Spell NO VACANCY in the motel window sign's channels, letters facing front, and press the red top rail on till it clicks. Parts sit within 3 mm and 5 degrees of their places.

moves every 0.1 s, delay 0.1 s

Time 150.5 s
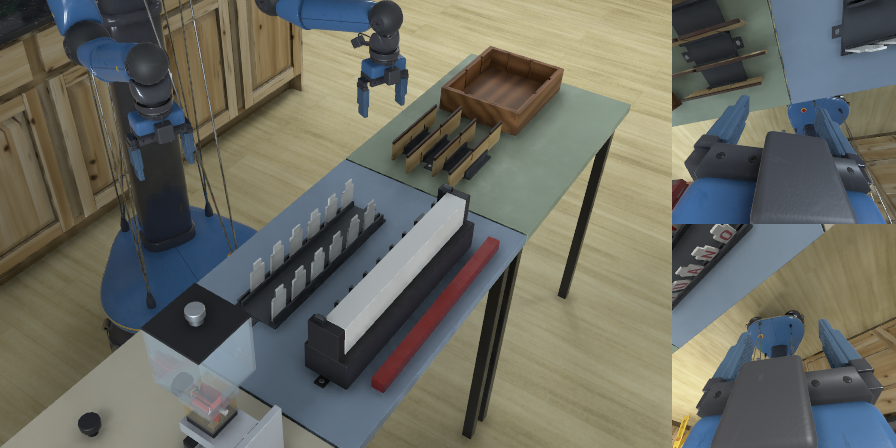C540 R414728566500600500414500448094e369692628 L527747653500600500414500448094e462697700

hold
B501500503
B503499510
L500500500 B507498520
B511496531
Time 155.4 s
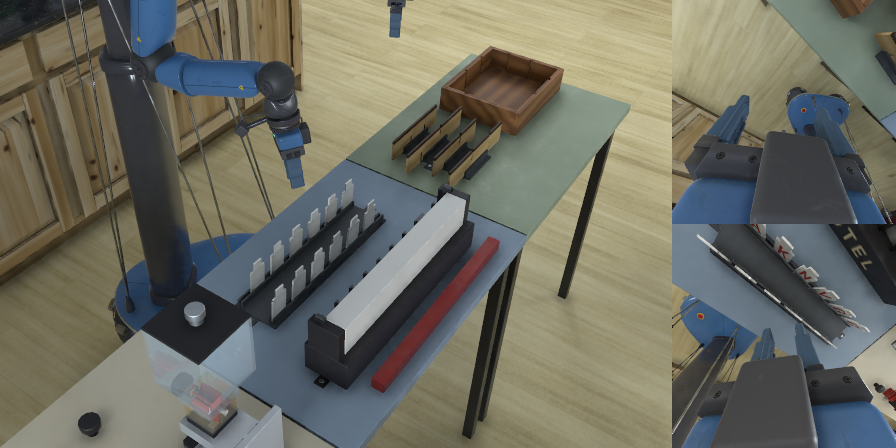C540 R478748583514598490525487404032e402701629 L541747758500600500489500401094e465697735

hold
R503502498500496501500
R508504495501492502500
R513506491501488503500
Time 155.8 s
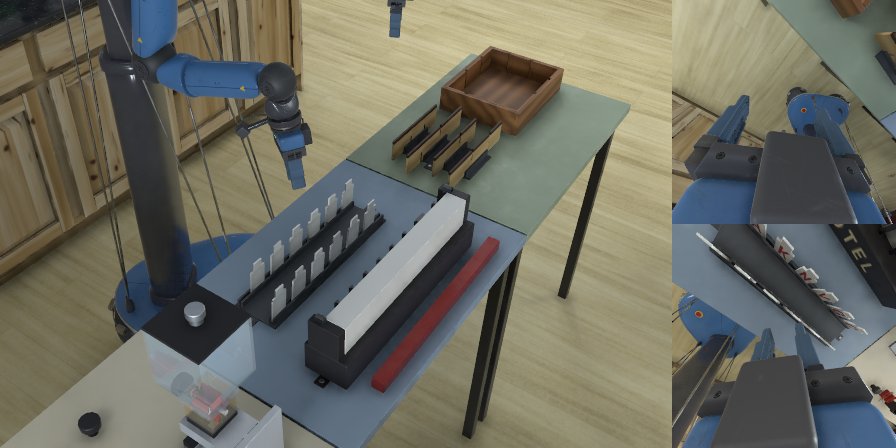C540 R479749582514599491529487405032e402702628 L541747758500600500489500401094e465697735

R517508488501485504500
R519509487501483504500
R518509487501482504500
R518509487501482504500
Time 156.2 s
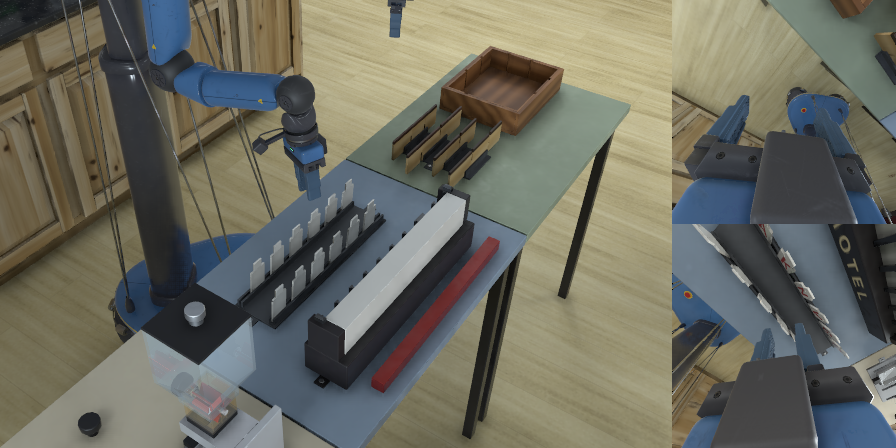C540 R487752577509599495551491414032e412703623 L541747758500600500489500401094e465697735

R518509487501482504500
R518509487501482505500
R517511487501483505500
R515522489501485503500
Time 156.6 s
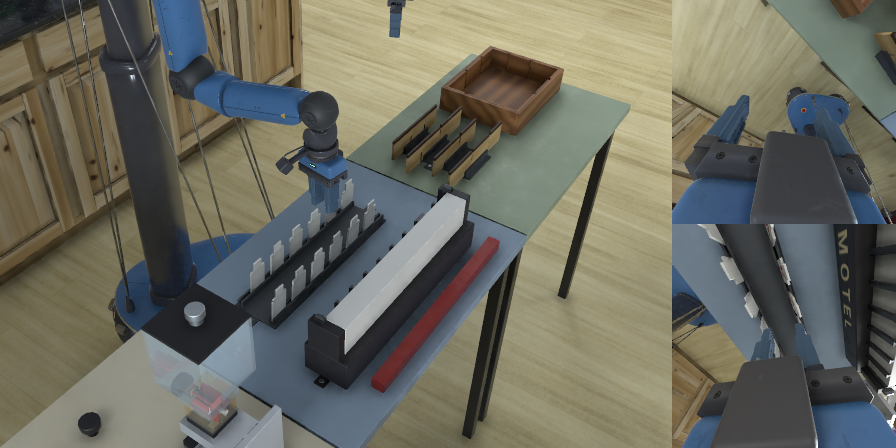C540 R495757571503600499573497431032e424704615 L541747758500600500489500401094e465697735

R512533491501488502500
R507535495
R502531498500498500500
R500521500
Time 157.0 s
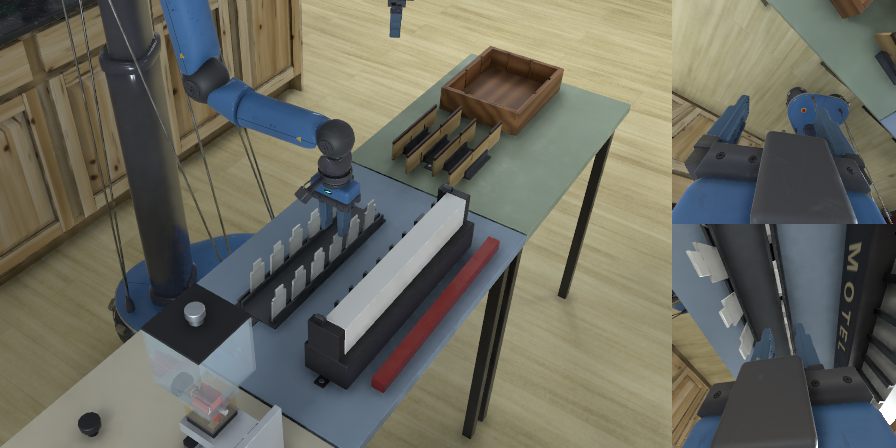C540 R499771568500600500582500442032e432703610 L542748758500600500489500401094e465697735

R499510501
R499503501
hold
R500500500
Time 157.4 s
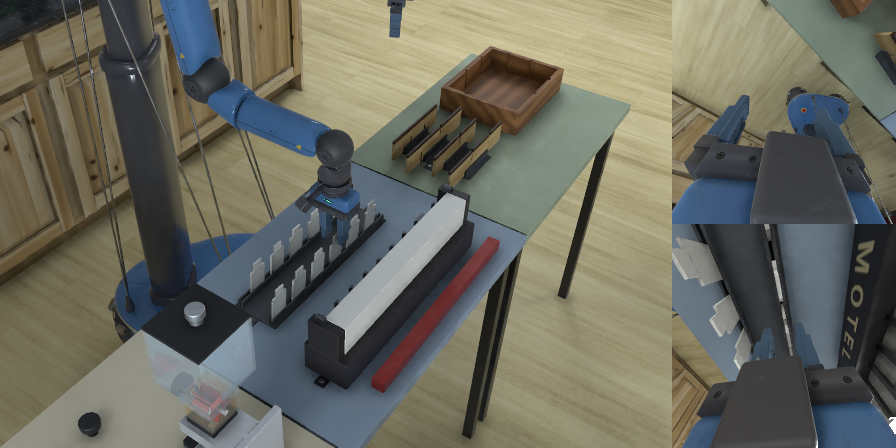C540 R499775568500600500582500443032e432703610 L541747758500600500489500401094e465697735

hold
R500500500500500500468
hold
hold
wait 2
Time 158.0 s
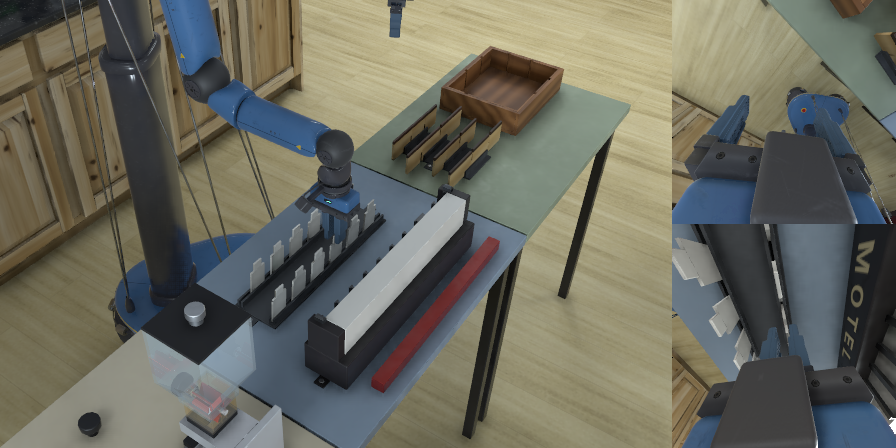C540 R499775568500600500582500443009e432703610 L541747758500600500489500401094e465697735

hold
R500498500
R500490500
R500479500
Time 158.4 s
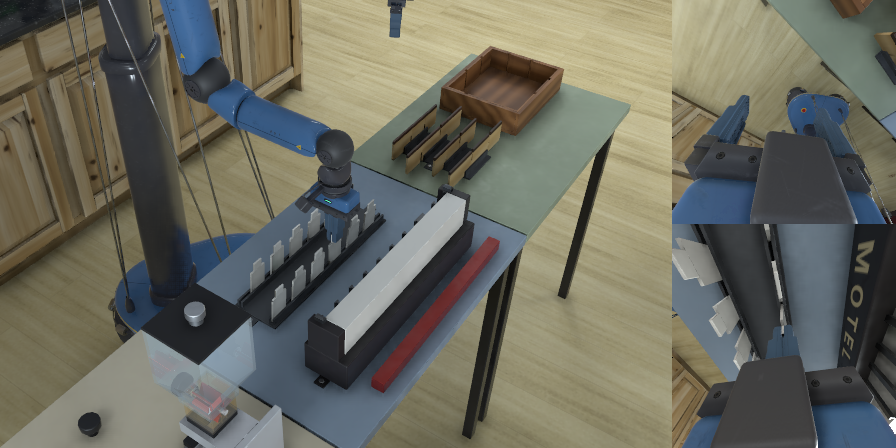C540 R499775568500600500582500443003e432703610 L541747758500600500489500401094e465697735

R500464500
R500453500
R500448500
R503447501
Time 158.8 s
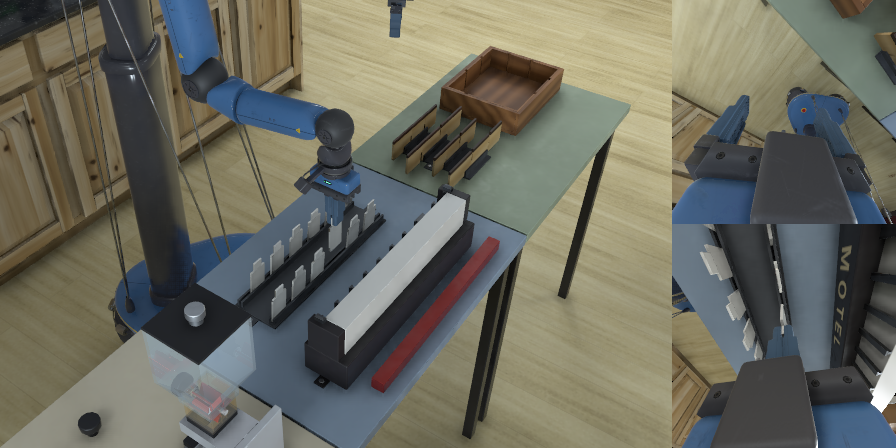C540 R499760568501600500582499443003e431703611 L541747758500600500489500401094e465697735

R514452504
R527460507500500501500
R540474511
R549487514
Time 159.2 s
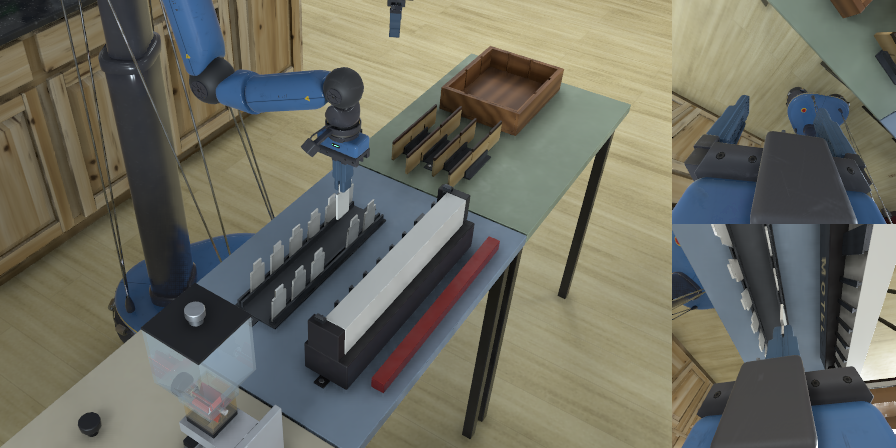C540 R505740570500600500582500443003e438702608 L541747758500600500489500401094e465697735

R552495515
R551497514
R551497514
R551496514
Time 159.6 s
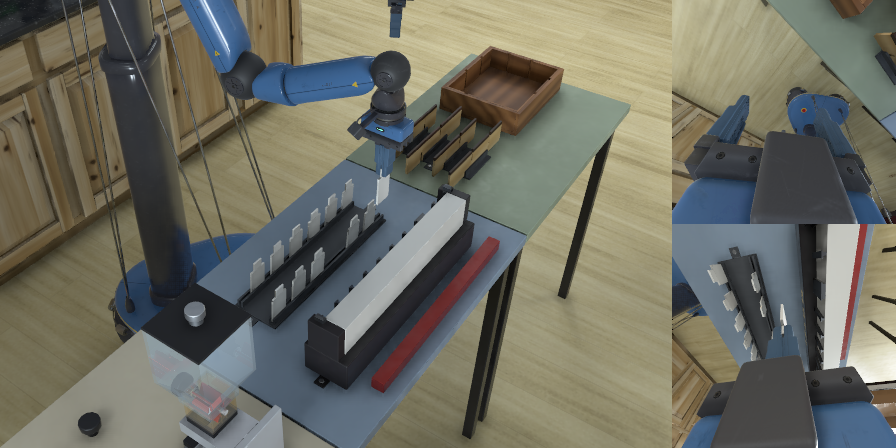C540 R527736576499600500582501443003e455696604 L542748758500600500489500401094e465697735

R551496515
R550498514
R540504511
R528509508500501499500
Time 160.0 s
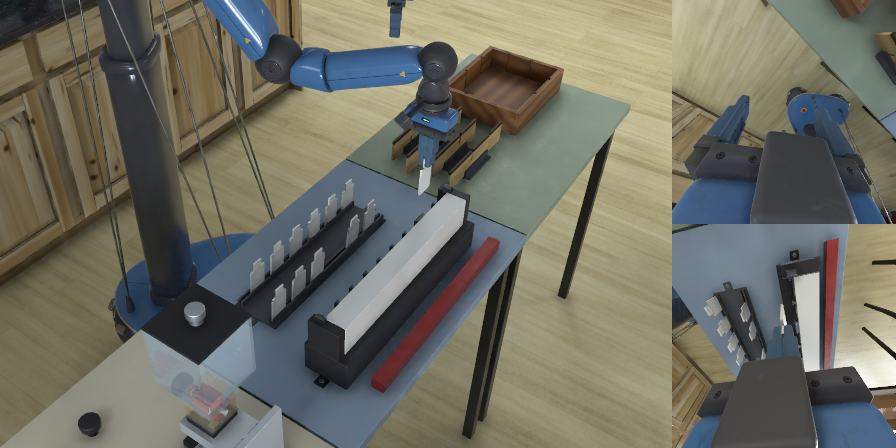C540 R549735582499600500582501443003e473685603 L541747758500600500489500401094e465697735

R514510504
R504507501
R499504499
hold
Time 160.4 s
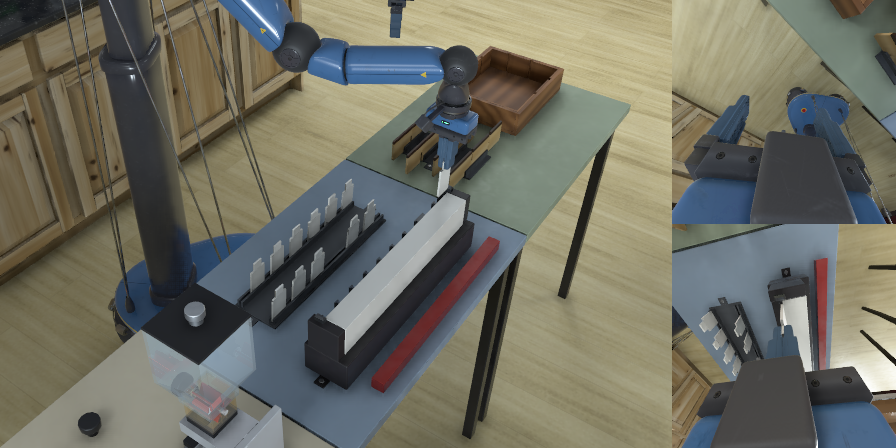C540 R557739585500600500581500442003e479680604 L542748758500600500489500401094e465697735

hold
hold
R499504501
R498508501500499500500
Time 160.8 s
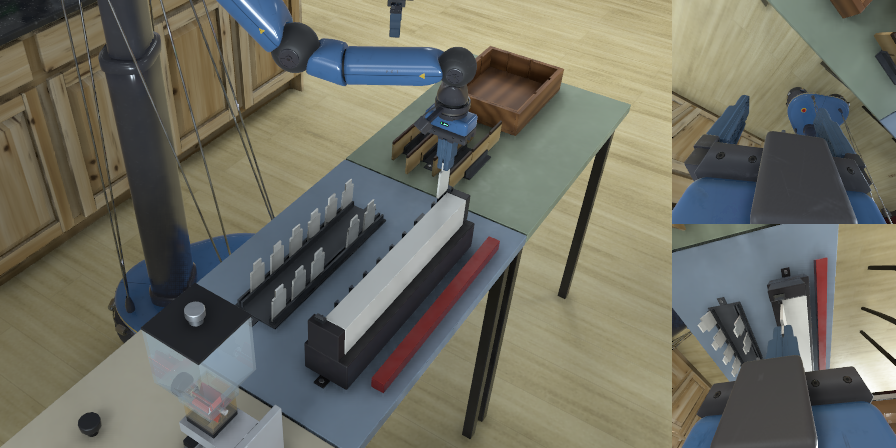C540 R557739584500600500581500442003e479680603 L541747758500600500489500401094e465697735

R498510500
R499512499
R499520500
R500529500
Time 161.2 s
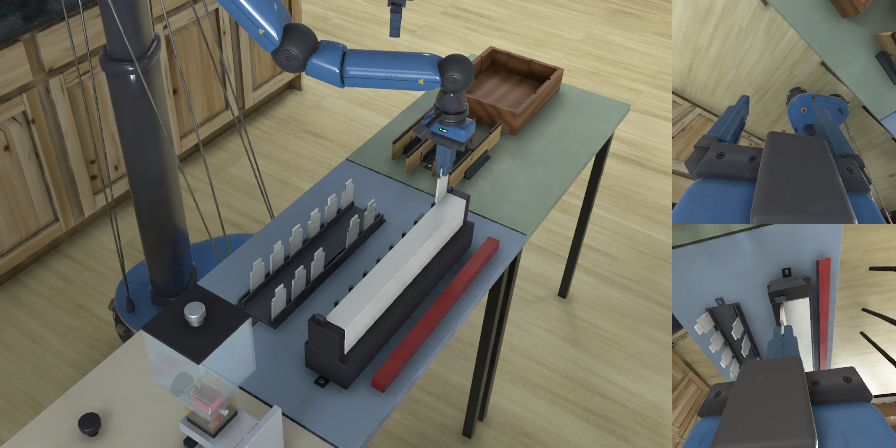C540 R556744585500600500582500443003e479681604 L541747758500600500489500401094e465697735

R500531500
R500528500
R500519500
R500510500
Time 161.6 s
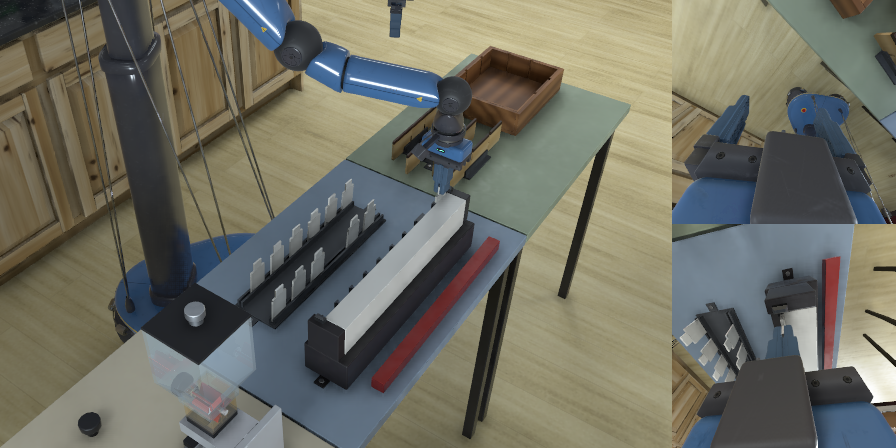C540 R556756585500600500582500443003e481679603 L541748758500600500489500401094e465697735

hold
hold
R500500500500500500529
hold
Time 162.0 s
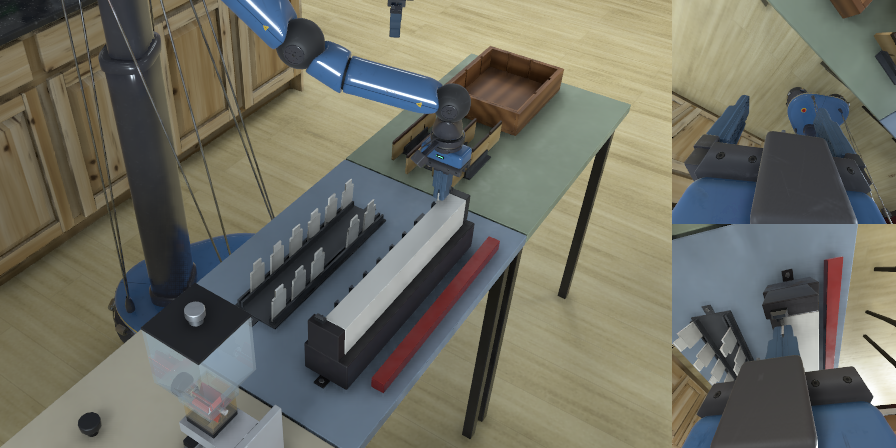C540 R556759585500600500582500443003e482678603 L541747758500600500489500401094e465697735

hold
hold
hold
hold
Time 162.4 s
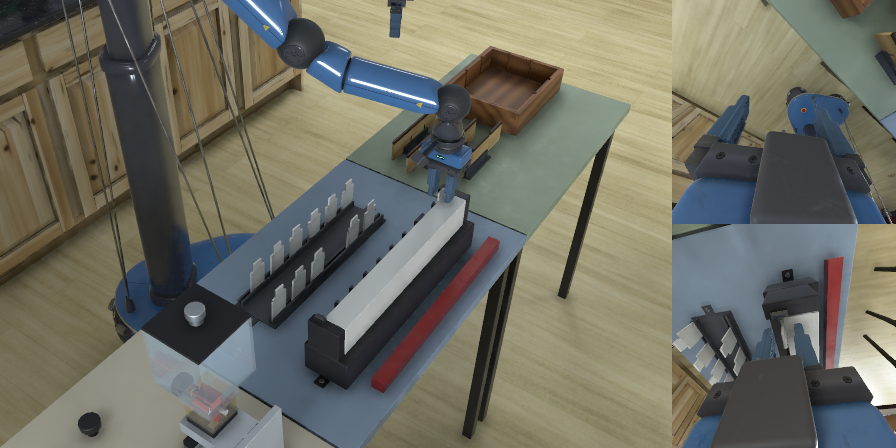C540 R556759585500600500582500443032e482678603 L541748758500600500489500401094e465697735

R499498500
R499490500
R497482499
R486478495
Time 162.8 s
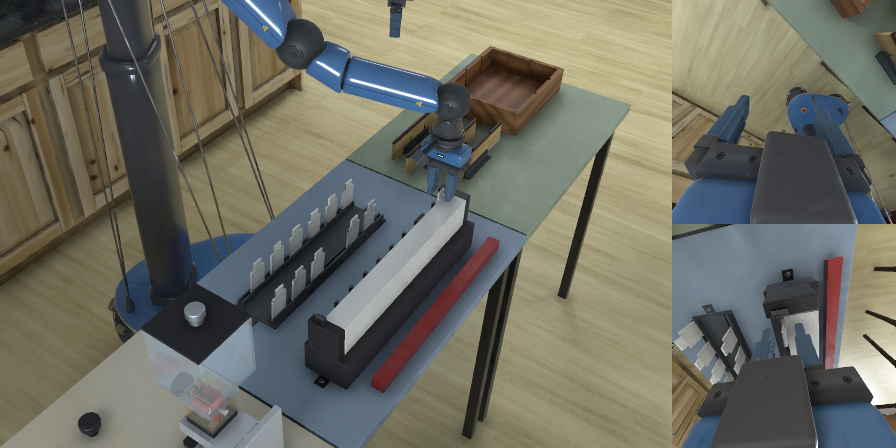C540 R556757585500600500582500443032e481679603 L541747758500600500489500401094e465697735

R472480490
R460490485
R452500481
R450505481
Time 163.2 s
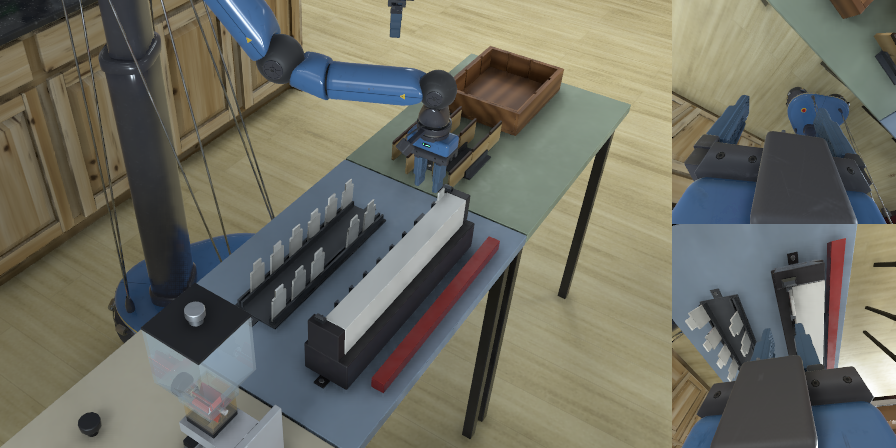C540 R546750581500600500582499443032e469688603 L542748758500600500489500401094e465697735

R450505481
R451505481
R451506482
R451506482
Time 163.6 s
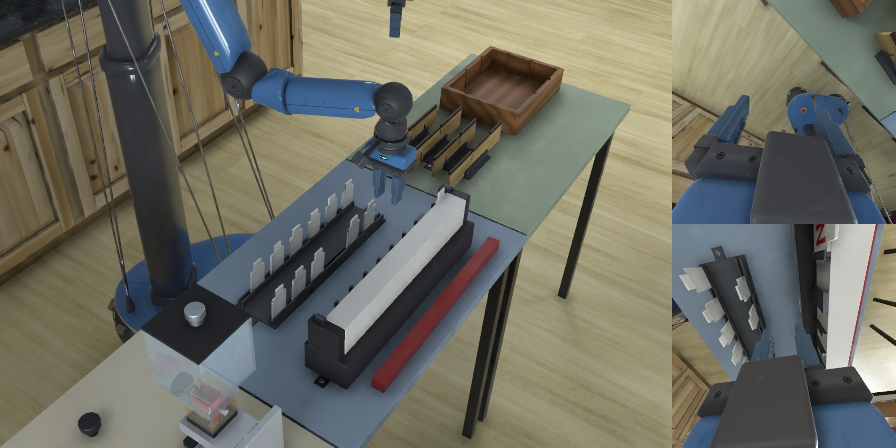C540 R524752572501600500582500443032e451697604 L541747758500600500489500401094e465697735

R451505481
R451505481
R451505481
R451505481
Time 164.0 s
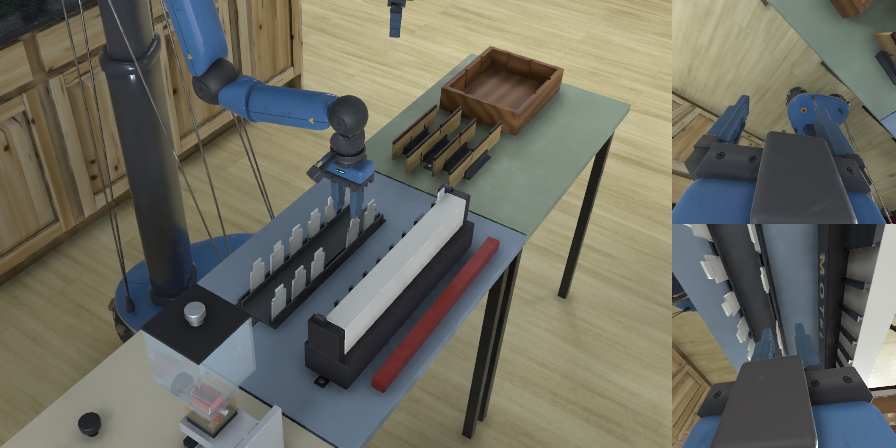C540 R503754564501600500582500443032e436702608 L541747758500600500489500401094e465697735

R451505481
R452505482
R452505482
R452506481
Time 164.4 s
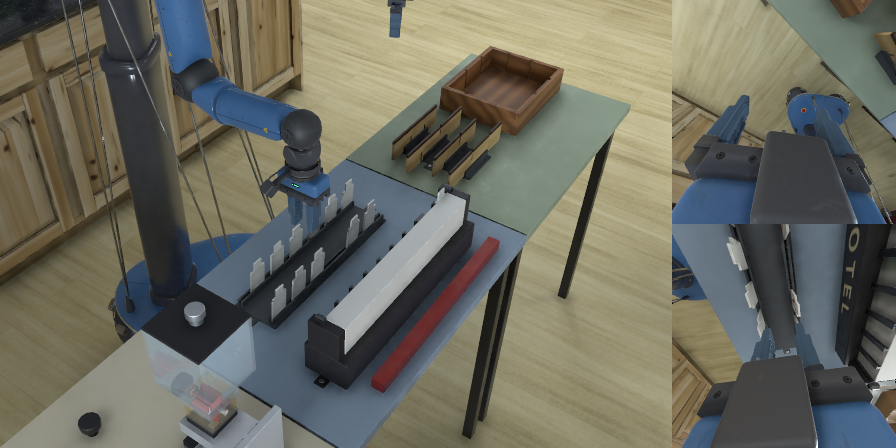C540 R481756556501600500582500443032e425704613 L541747758500600500489500401094e465697735

R453510482
R462520485
R473530489
R486534494
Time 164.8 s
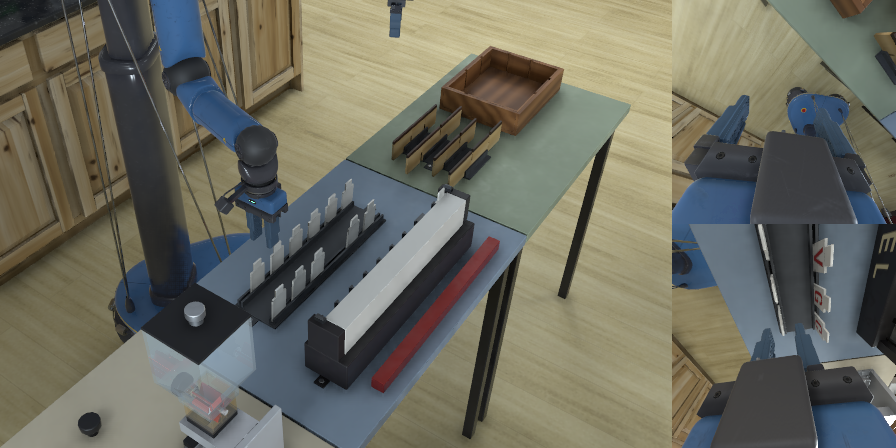C540 R462761548501600500582500443032e420704617 L541747758500600500489500401094e465697735

R495531498
R499520499
R500510500
hold
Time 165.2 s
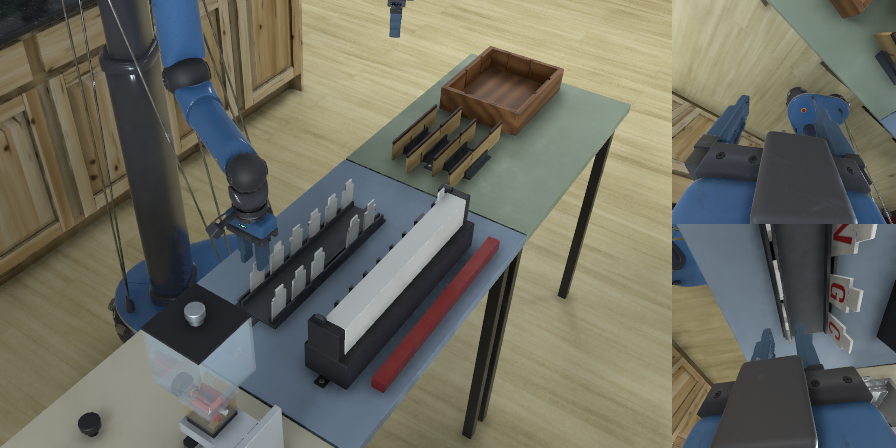C540 R458774547500600500582500443032e421704617 L541747758500600500489500401094e465697735

hold
hold
hold
R500500500500500500468
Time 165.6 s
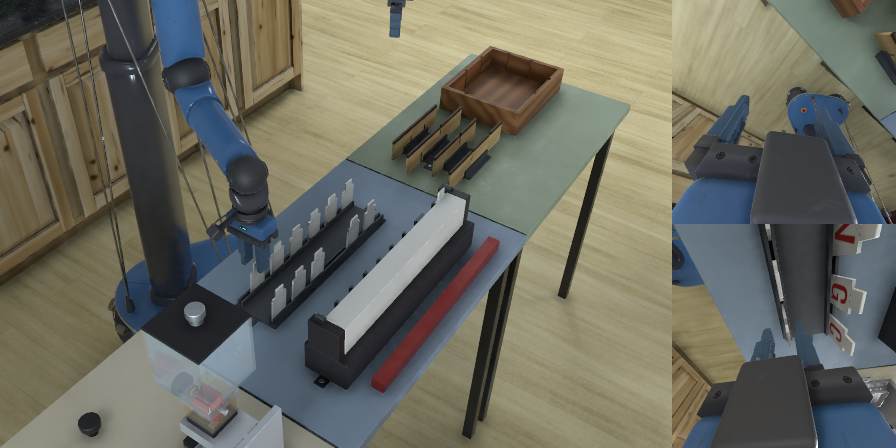C540 R458775547500600500582500443032e421704617 L541747758500600500489500401094e465697735

hold
R500500500
hold
hold
hold
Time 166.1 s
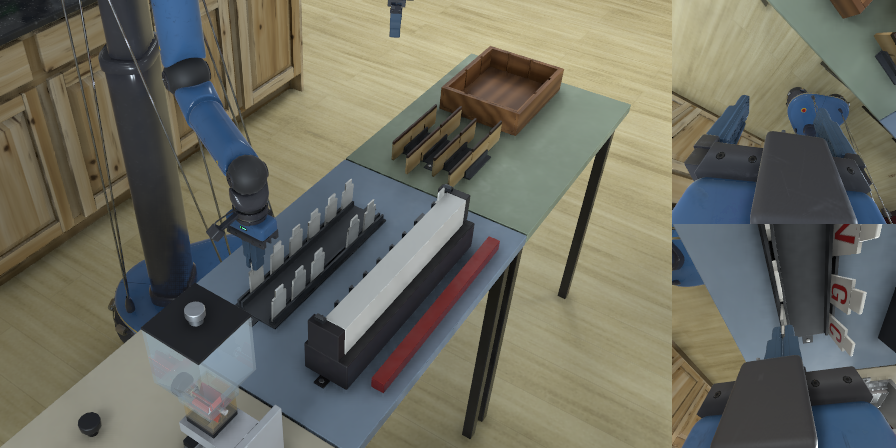C540 R458775547500600500582500443004e421704617 L541747758500600500489500401094e465697735

R500498500
R500490500
R500479500
R500464500
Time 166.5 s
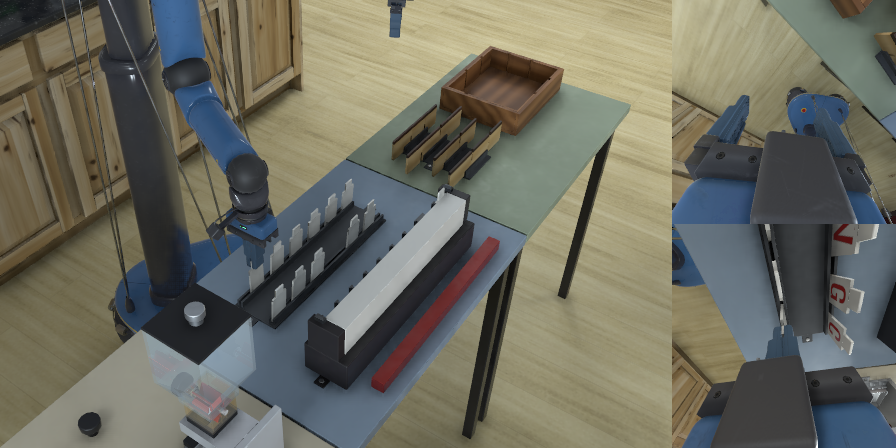C540 R458773547500600500582500443003e420704617 L541747758500600500489500401094e465697735

R500453500
R500448501
R503447501
R515452504
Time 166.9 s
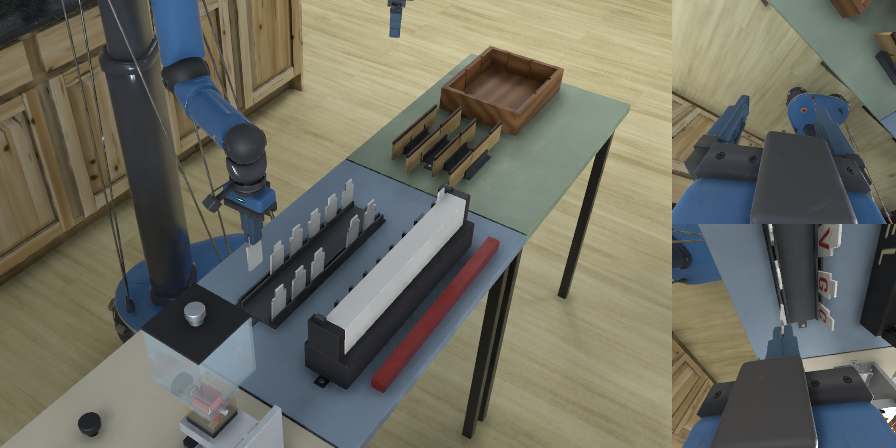C540 R458754547500600499582499443003e420704617 L541747758500600500489500401094e465697735

R528461508
R540477512
R548491514
R552498516
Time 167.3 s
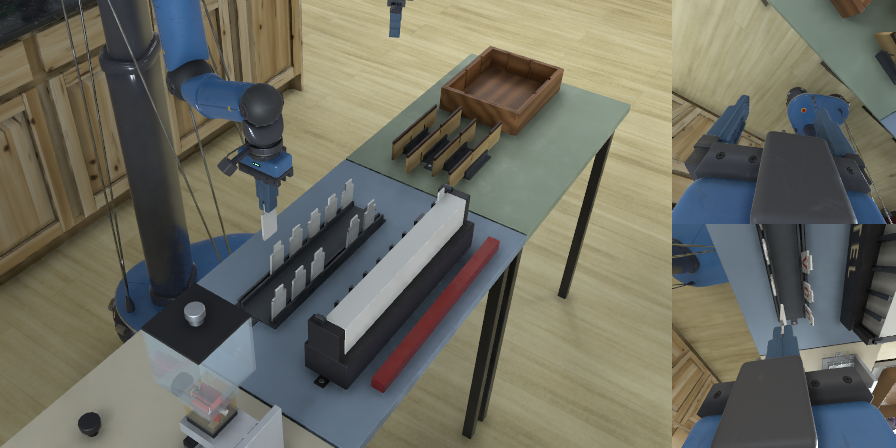C540 R469738550500600499582500443003e424704612 L541747758500600500489500401094e465697735

R552499516
R552499516
R552499516
R552498515
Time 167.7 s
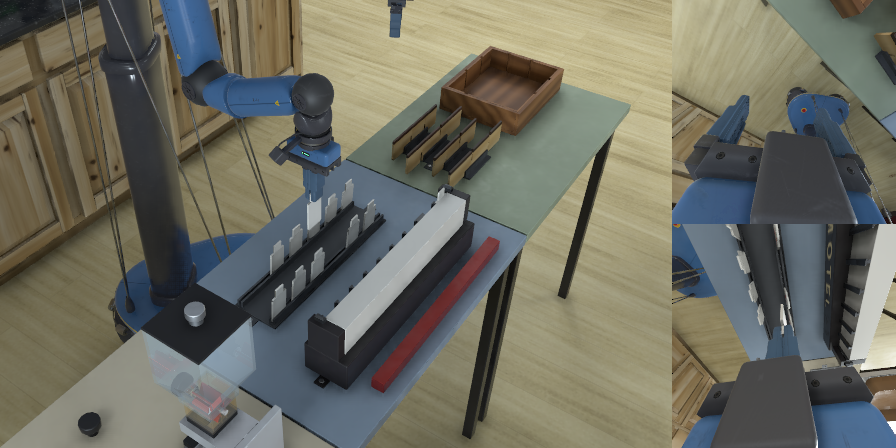C540 R491737557499600500582500443003e433702607 L541747758500600500489500401094e465697735

R552497515
R552497516
R551497516
R551497515
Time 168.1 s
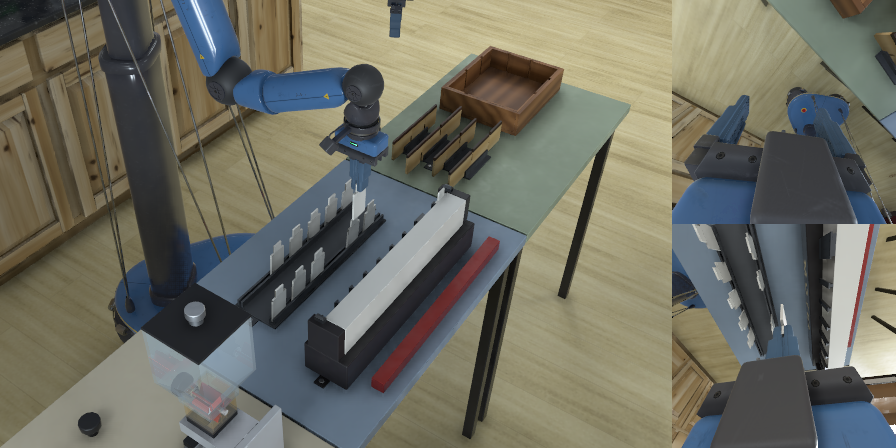C540 R514736564499600500582500443003e447698602 L541747758500600500489500401094e465697735

R551497515
R551496516
R549497515
R539504512
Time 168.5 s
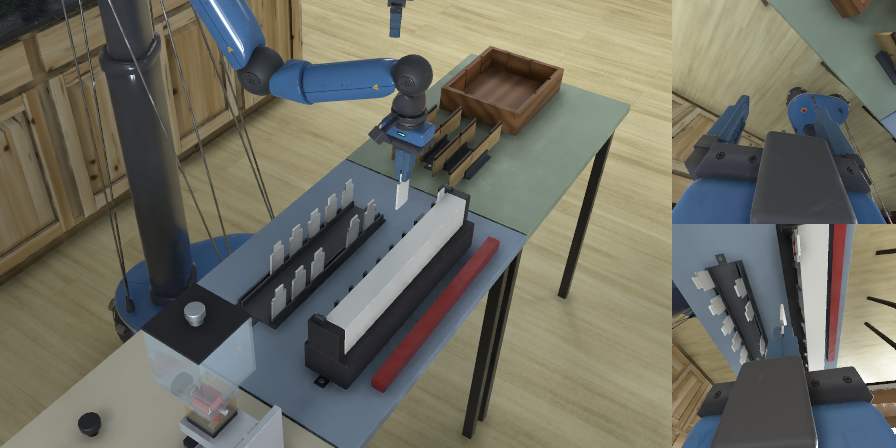C540 R537735571499600500582500442003e464691600 L541747758500600500489500401094e465697735

R527511508
R513512504
R503508500
hold
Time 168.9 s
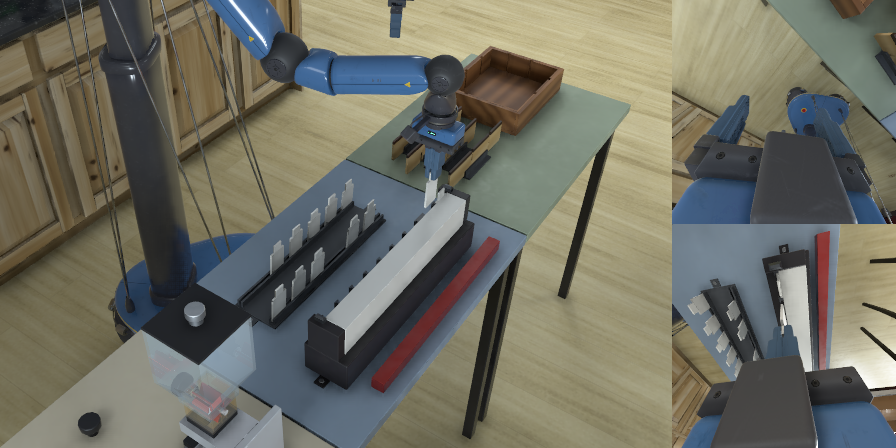C540 R550739575500600500582500443003e474684600 L542748758500600500489500401094e465697735

hold
hold
hold
R501504500
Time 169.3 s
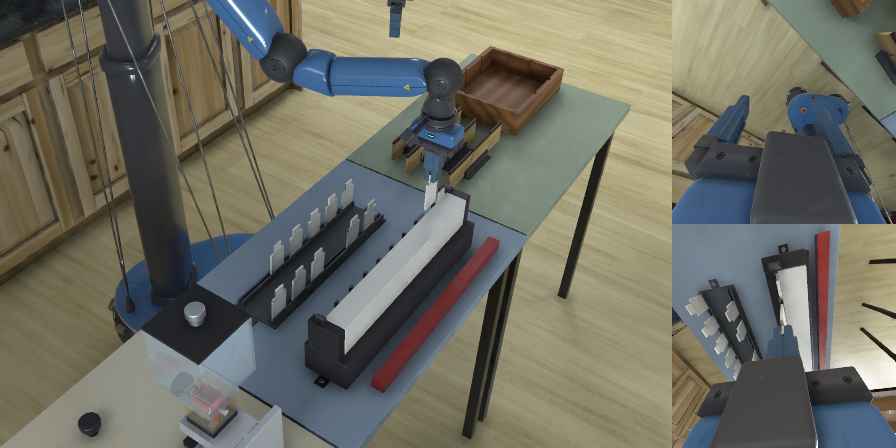C540 R549739575500600500582500443003e473684600 L541747758500600500489500401094e465697735

R501508501
R500511501
R500513500
R500521500
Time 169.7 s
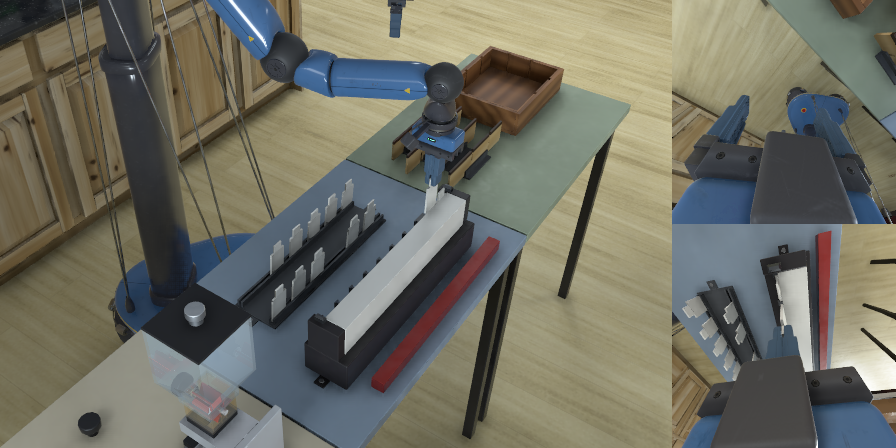C540 R550743575500600500582500443003e474684600 L541748758500600500489500401094e465697735

R500529500
R500530500
R500525499
R500517499
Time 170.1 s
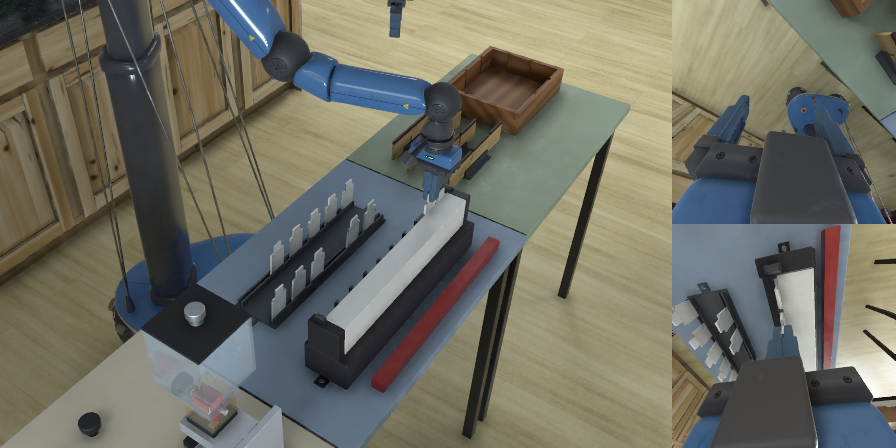C540 R549754575500600500582500443003e475683600 L541747758500600500489500401094e465697735

R500509500
hold
hold
hold
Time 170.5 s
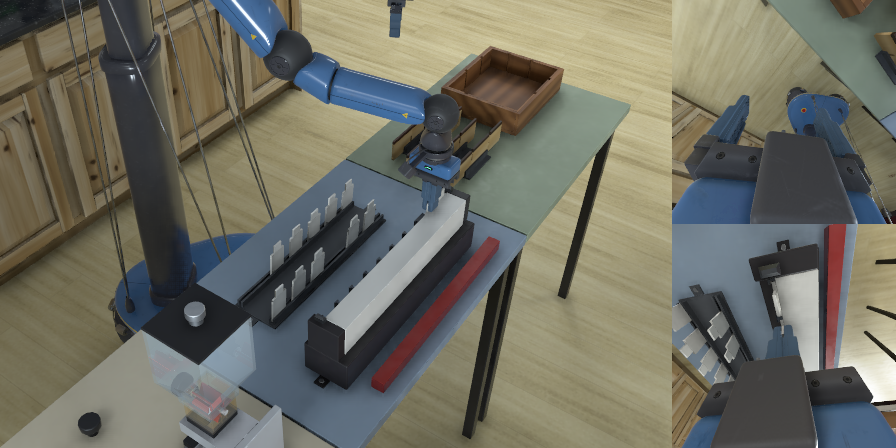C540 R550759575500600500582500443003e476682599 L541747758500600500489500401094e465697735

R500500500500500500529
hold
hold
hold
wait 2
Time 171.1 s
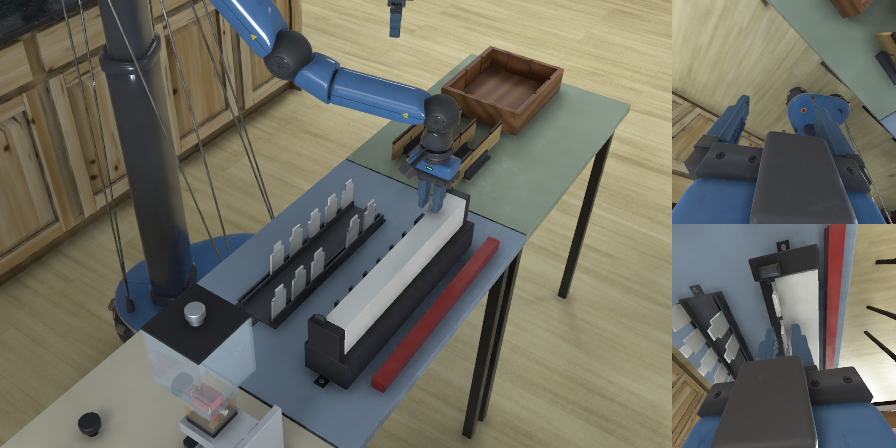C540 R550759575500600500582500442030e476682599 L541747758500600500489500401094e465697735

hold
hold
R499494500
R499484500
R491479497
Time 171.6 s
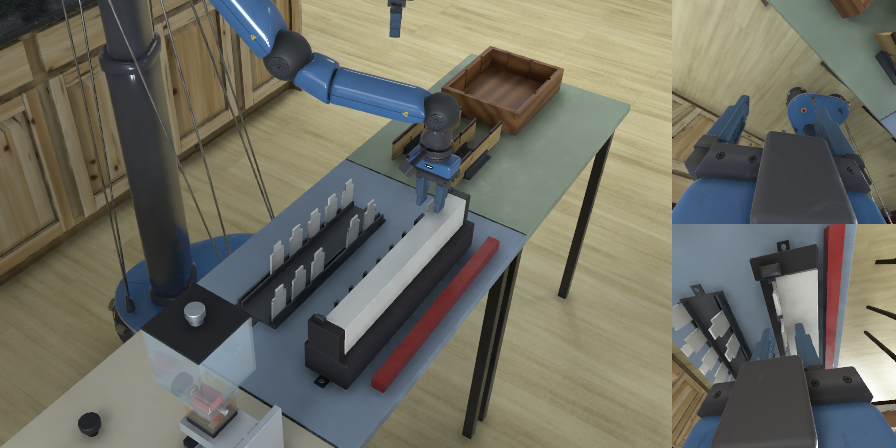C540 R549757575500600500582500443032e475683600 L541747758500600500489500401094e465697735

R476480492
R461488487
R452499484
R448507482
